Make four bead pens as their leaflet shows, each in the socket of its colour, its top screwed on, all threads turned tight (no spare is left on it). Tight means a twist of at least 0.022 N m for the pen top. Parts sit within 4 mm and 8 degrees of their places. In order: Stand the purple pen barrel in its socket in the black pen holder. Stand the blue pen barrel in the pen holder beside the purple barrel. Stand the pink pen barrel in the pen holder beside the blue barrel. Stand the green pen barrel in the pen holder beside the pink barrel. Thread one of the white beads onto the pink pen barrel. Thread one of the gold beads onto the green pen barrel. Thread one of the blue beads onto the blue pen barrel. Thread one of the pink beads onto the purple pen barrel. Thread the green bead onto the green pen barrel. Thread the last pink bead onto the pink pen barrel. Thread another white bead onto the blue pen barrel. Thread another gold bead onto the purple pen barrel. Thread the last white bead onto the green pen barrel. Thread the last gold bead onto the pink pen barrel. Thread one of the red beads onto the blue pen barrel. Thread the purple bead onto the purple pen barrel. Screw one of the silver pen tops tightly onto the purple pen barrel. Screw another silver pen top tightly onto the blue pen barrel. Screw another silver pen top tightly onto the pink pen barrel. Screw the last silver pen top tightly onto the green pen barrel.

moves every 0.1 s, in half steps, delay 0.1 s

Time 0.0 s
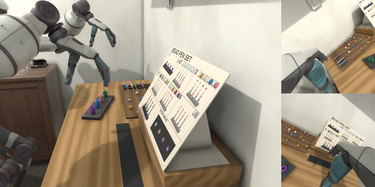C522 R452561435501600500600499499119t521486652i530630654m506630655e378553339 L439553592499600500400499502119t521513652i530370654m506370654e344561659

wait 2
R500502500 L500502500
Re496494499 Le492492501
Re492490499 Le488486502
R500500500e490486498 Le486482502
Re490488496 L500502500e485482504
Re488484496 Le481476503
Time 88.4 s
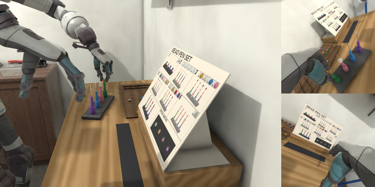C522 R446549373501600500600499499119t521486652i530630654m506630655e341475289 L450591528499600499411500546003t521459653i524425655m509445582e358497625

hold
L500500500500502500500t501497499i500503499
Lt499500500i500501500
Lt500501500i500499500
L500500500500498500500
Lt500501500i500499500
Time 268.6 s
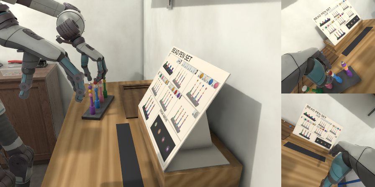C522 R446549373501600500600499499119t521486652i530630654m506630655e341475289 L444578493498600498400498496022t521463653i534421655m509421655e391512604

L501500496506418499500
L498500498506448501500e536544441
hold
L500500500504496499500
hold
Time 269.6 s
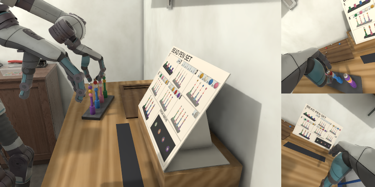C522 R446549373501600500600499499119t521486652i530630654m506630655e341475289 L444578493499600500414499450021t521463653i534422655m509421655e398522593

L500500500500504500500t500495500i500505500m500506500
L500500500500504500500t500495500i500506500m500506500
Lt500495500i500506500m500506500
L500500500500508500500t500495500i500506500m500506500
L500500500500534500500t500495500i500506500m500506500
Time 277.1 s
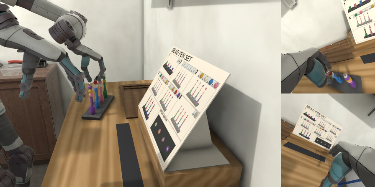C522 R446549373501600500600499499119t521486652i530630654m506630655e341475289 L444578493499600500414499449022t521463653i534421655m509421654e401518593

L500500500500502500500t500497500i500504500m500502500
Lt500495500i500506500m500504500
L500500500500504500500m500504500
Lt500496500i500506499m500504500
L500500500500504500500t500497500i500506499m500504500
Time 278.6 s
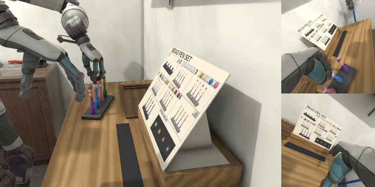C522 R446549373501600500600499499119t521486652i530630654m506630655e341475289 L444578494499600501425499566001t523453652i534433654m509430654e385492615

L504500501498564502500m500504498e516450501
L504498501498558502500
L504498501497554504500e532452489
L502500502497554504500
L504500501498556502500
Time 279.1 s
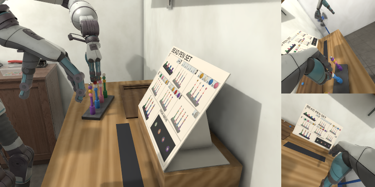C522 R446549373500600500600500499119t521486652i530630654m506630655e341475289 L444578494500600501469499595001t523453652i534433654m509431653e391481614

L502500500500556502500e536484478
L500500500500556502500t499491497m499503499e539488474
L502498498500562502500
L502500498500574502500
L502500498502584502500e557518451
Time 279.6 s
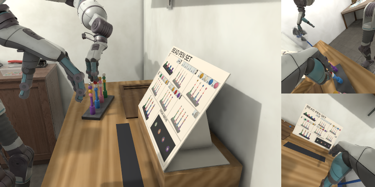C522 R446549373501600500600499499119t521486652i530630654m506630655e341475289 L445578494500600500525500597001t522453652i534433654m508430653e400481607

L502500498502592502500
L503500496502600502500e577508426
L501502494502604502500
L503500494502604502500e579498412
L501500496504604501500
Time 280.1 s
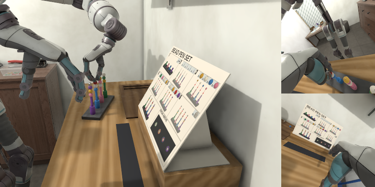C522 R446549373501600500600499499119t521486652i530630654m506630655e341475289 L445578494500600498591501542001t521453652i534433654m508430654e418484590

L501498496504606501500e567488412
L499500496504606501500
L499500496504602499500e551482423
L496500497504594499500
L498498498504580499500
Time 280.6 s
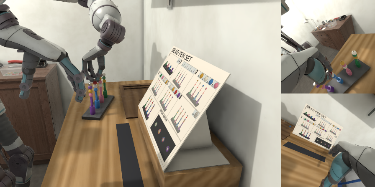C522 R446549373500600500600500499119t521486652i530630654m506630655e341475289 L445578493499600498589500454001t521453652i534433654m508430654e431480571

L498500500504548499500
L500500500502518498500
hold
hold
hold
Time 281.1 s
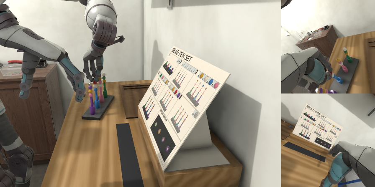C522 R446549373501600500600499499119t521486652i530630654m506630655e341475289 L445578493499600500577500436001t521453652i534433654m508430654e433480568

Lt501492498e503492496
L500500500500498500500t501496499i499501499m500501499
L500500500500496500500t501504500i500494500m501495500
L500500500t500509501i501489501m501492501
L502500500500498500500t500510501i501490501m501492501
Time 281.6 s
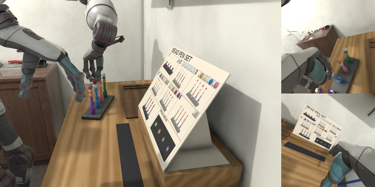C522 R446549373501600500600499499119t521486652i530630654m506630655e341475289 L445578493499600500578501438010t522456652i534427654m509425654e433479568

L502500500500492500500i500493501
L500500500500466500500i499498500m500499500
L500500502500438500500t500501500
L501500504500414500500e470514548
L501502504500402500500
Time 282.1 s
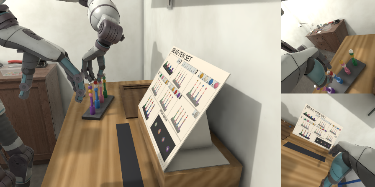C522 R446549372501600500600499499119t521486652i530630654m506630655e341475289 L445578493500600501596501473021t521463653i534421655m509421654e429481574

L501500504498396500500e451512573
L499500504498396502500
L499498504498396502500e433506584
L500498502498396500500
L497500504498394500500e421494584
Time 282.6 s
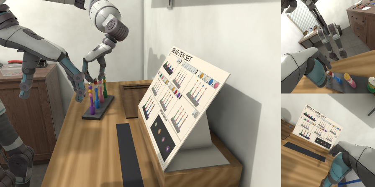C522 R446549373501600500600499499119t521486652i530630654m506630655e341475289 L446578494499600502579500561021t521463653i534421655m509421654e415483593

L495502503496396499500
L498498502496402497500e426486571
L496498501496410497500
L496498499496420497500
L498498500496434497500e460478532
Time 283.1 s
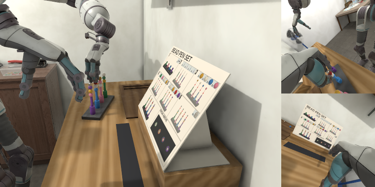C522 R446549373501600500600499499119t521486652i530630654m506630655e341475289 L445578494498600501507499600021t521463653i534421655m509421654e398480609

L498498500498442498500
L498500500498446498500e468500521
L496502499498446500500
L496500499498446500500
L498498500498446498500
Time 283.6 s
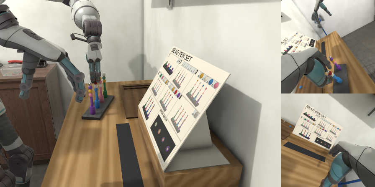C522 R446549373501600500600499499119t521486652i530630654m506630655e341475289 L444578494498600500458499591021t521463653i534421655m509421654e391480614

L498500498500446498500
L498500498500440498500
L498500498500434498500
L498500498501428496500e500550490
L500500498503416496500
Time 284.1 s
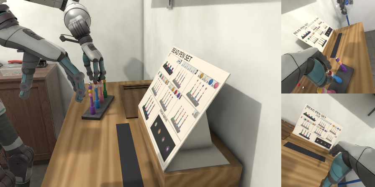C522 R446549373501600500600499499119t521486652i530630654m506630655e341475289 L444578494498600500416498554021t521463653i534421655m509421654e387492614

L501498496502406498500
L499498494502400498500e554570440
L501500494503398496500
L501500496505406497500e566570418
L499502496504418499500
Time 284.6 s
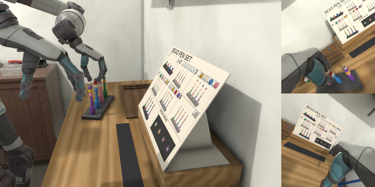C522 R446549373500600500600500499119t521486652i530630654m506630655e341475289 L444578493499600498404498471021t521463653i534421655m509421654e398509600

L498498498504448501500
hold
L500500500
hold
Lt500499500i500502500m500501500
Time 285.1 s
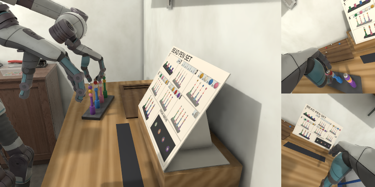C522 R446549373501600500600499499119t521486652i530630654m506630655e341475289 L444578493499600499413499450021t521463653i534421655m509421654e403514593

Lt500496500i500505500m500505500
L500500500502502500500i500506500
Lt500496500i500506500m500505500
L500500500500504500500t500497500i500506500m500505500
Lt500497500i500506500m500505500
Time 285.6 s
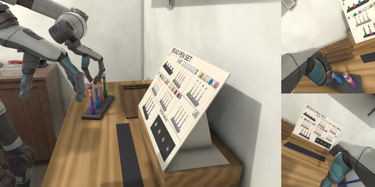C522 R446549373501600500600499499119t521486652i530630654m506630655e341475289 L444578493499600500413499451009t522458653i534429655m509428655e403514593

L500500500500506500500t500496501i500506500m500505500
L500500502500530500500t500496500i500505499m500505500e487472528
L500500502500560500500t500498499i499502499m500501499
L499500504498584500500t500494497i499503498m499502498
L499500506498598500500t501489496i499505498m499504497e434428580
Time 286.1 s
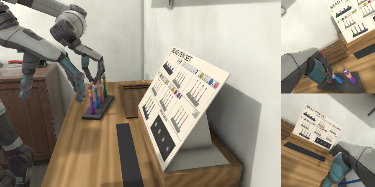C522 R446549372501600500600499499119t521486652i530630654m506630655e341475289 L444578493498600501401499487004t521457653i534433655m509432654e397506602

L499498506496602499500t501489497i499506498
L501498504496600501500e446426558
L502498502496590501500i498506498m500504498
L504498503496578501500m500504499
L502500502495572503500t500491497i498507498e500446512
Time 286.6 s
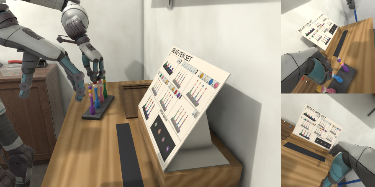C522 R446549373501600500600499499119t521486652i530630654m506630655e341475289 L444578494500600502424498565000t522454653i534434655m509433653e387490614

L502500502496564501500
L504498503496556501500
L504500501498552502500e531448487
L504500501498552502500
L504498501500552502500
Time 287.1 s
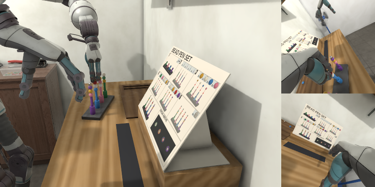C522 R446549373501600500600499499119t521486652i530630654m506630655e341475289 L444578494500600500467500594000t522454652i534434655m509434654e393477613

L502500500499552504500
L502500500500552502500e521518485
L502500500500552502500
L500500500500562502500
L502498498500576502500
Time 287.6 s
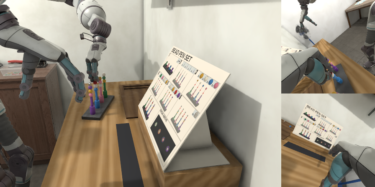C522 R446549373501600500600499499119t521486652i530630654m506630655e341475289 L445578494500600500516500599000t522454652i534434655m509434654e399480608

L503500496502588502500
L503502496502596502500e574512431
L503502496502602502500
L503500496502604500500e581500414
L501500496504604501500
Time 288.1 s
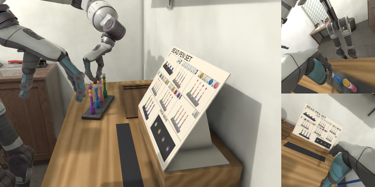C522 R446549373500600500600500499119t521486652i530630654m506630655e341475289 L445578494500600498585501552000t522454652i534434655m509434654e415484592

L501500496504604501500e572490410
L501500496504604501500
L501500496504604499500e556482418
L498502498504600499500
L500500498504590499500
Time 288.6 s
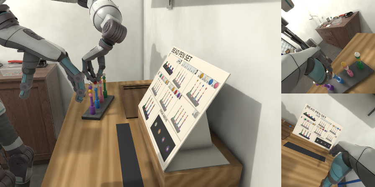C522 R446549373500600500600500499119t521486652i530630654m506630655e341475289 L445578493499600498593501463000t522454652i534434655m509434654e430481573

L500500500504568499500e525482458
L500500500504536499500
hold
hold
Lt500494499i499505498m500502499
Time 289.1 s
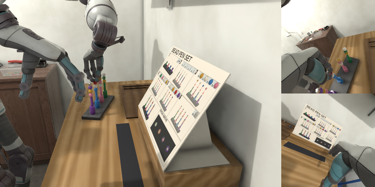C522 R446549373501600500600499499119t521486652i530630654m506630655e341475289 L445578493498600500577501436000t522454652i534434655m509434654e433479567

L500500500500500498500
Lt500494498
Lt500495498i499503499
L500500500500498500500t500498500i499501500m500501500
Lt500501500i499500500m500499500
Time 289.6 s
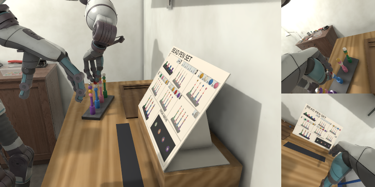C522 R446549373501600500600499499119t521486652i530630654m506630655e341475289 L445578493499600500577501436001t522455653i535434655m509434654e433479567

L500500500500496500500i500500499
Lt500501500i500500499m500499500
L500500500500496500500t500501500i500499500m500499500
L500500500500494500500t500503500i500497500m500497500
L502500502500470500500t500506500i500491500m500491500
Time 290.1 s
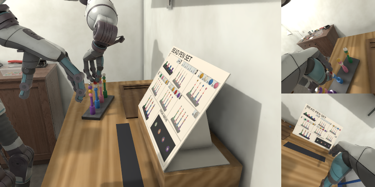C522 R446549373501600500600499499119t521486652i530630654m506630655e341475289 L445578493499600500579501439005t522457653i535431655m508432654e433479568

L502500502500440500500t500508500i499487500m500487500
L501500504500416500500t500505500i499488499m501487500e470514548
L499500504500404500500t500501500i499496499m501495500
L501498504498396500500i500501500m500501501e451510573
L499502504498394502500i500503500m500503501
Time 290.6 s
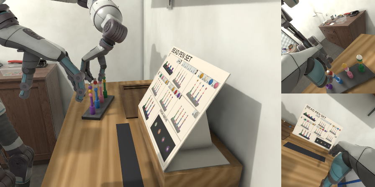C522 R446549373501600500600499499119t521486652i530630654m506630655e341475289 L445578493500600501600500507024t522463653i534419654m509419654e425482580

L499500504498396502500e435508585
L497498504498396500500i500501500
L499498504498396498500e423494585
L497500504496396499500
L498498502496402499500e425486571
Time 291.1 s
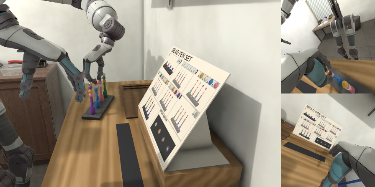C522 R446549373501600500600499499119t521486652i530630654m506630655e341475289 L445578494499600502553499585022t522463653i534421654m509421655e407483601

L496500501496408499500
L496498499496418497500
L496500499496432497500e458478534
L498498500498442498500
L498500500498446498500e470498521
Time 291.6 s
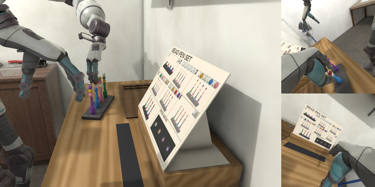C522 R446549373501600500600499499119t521486652i530630654m506630655e341475289 L445578494498600501486499599022t522463653i534421654m509421655e396477611

L496502499498446498500
L494500499498446498500
L498496500498448498500
L496500499500446500500
L498502498500440498500
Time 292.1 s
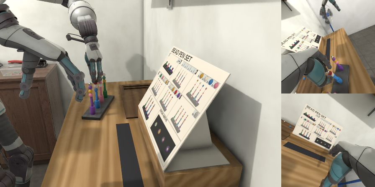C522 R446549373501600500600499499119t521486652i530630654m506630655e341475289 L444578494498600500442499581022t522463653i534421654m509421655e388484615

L500500498500434498500
L498498498500428498500
L498498498501418496500e516554476
L499500496503408496500
L501500494502400498500
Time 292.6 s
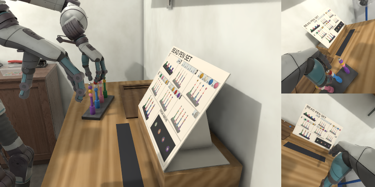C522 R446549373501600500600499499119t521486652i530630654m506630655e341475289 L444578494498600499403498525022t522463653i534421654m509421655e389498611

L501500494502398498500e565574424
L501500494504404499500
L501500496504416499500
L496502497504446499500e540544442
L498500500504476499500
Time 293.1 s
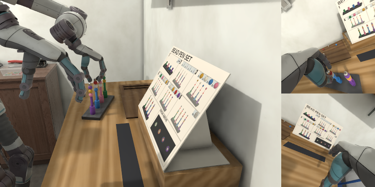C522 R446549372500600500600500499119t521486652i530630654m506630655e341475289 L444578493499600498412498452022t522463653i534421654m509421655e402514595

L500498500
hold
Lm500501500
L500500500502502500500t499496500i500504500m500505500
Lm500505500
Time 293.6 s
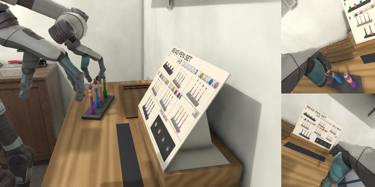C522 R446549373501600500600499499119t521486652i530630654m506630655e341475289 L444578493499600500414499450019t522462653i534422654m509423655e403514593

L500500500500504500500t500496500i500505500m500505500
Lt500496500i500505500m500505500
L500500500500504500500t500496500i500505500m500505500
L500500500500504500500t500496500i500505500m500506500
L500500500500528500500t500496500i500505500m500506500
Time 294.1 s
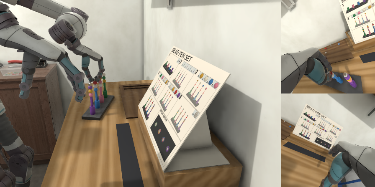C522 R446549373501600500600499499119t521486652i530630654m506630655e341475289 L444578493499600500412499453006t521456653i534430655m509431655e403513594

L500502502500558500500t500501500m500501500
L499502504500582500500t500496498i499501499m500501498e448436572
L497500506498596502500t501490497i499502499m499503498
L499498506496600501500t501486496i499504498m499504498
L501500504496600501500t501489497e444428560
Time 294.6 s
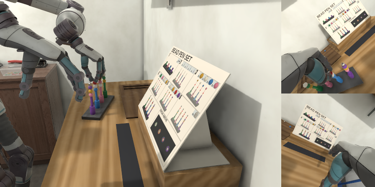C522 R446549373501600500600499499119t521486652i530630654m506630655e341475289 L443579494499600502402498522001t521453653i534430655m509434654e391499609

L502498502496592499500t501490497i498507497m500504498
L504498503496580501500
L502500502495572503500e500446514
L504498503496564501500m500502500
L504498503496558501500
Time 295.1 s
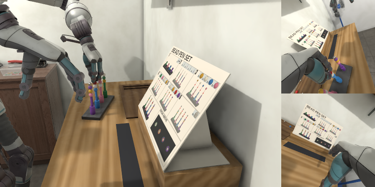C522 R446549373500600500600500499119t521486652i530630654m506630655e341475289 L444579494499600501441499581000t521452652i534430654m509436653e388485615

L504498501498554502500e528448488
L504498501500552502500e538446480
L504498501500550502500
L502500500500550502500
L502500498500552502500i498508497e518522487
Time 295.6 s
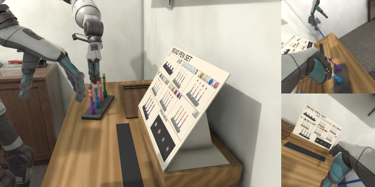C522 R446549372500600500600500499119t521486652i530630654m506630655e341475289 L444578494500600501484499599000t521452652i534430654m508437653e395475611

L502500500500554502500
L502500500500562502500
L502498498500574502500
L503500496500586502500m500499500e561518447
L503500496502596502500
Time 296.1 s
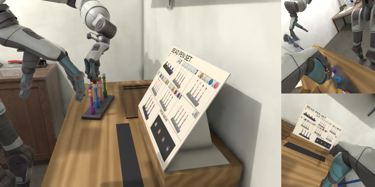C522 R446549373501600500600499499119t521486652i530630654m506630655e341475289 L445578494500600499544501590000t521452652i534431654m508437653e404482604

L503500494502602500500e580508422
L503500496502604500500
L503500496504604501500e575496411
L501500496504604501500
L501500496504604501500e565486413
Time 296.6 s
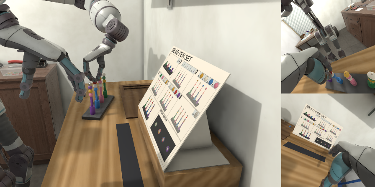C522 R446549373501600500600499499119t521486652i530630654m506630655e341475289 L445578494500600498598501519000t521452652i534431654m508436653e422483584

L499502496504606501500
L500500498504602499500e549480427
L498500498504590499500
L500498500504570499500
L498500500502538498500
